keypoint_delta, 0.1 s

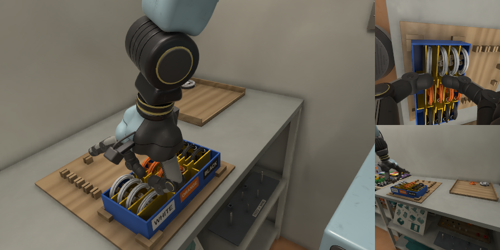R -102 358 424, -22 96 17, -77 -28 57, 13, tips 0 -19 158, 30 124 158, 0 17 160, -30 121 161. Base. Camera 1339, -3 49 87, 100 5 0

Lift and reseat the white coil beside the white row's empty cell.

R498502497503500496496498502t500500500i500500500m500500500r500503497 B500500500
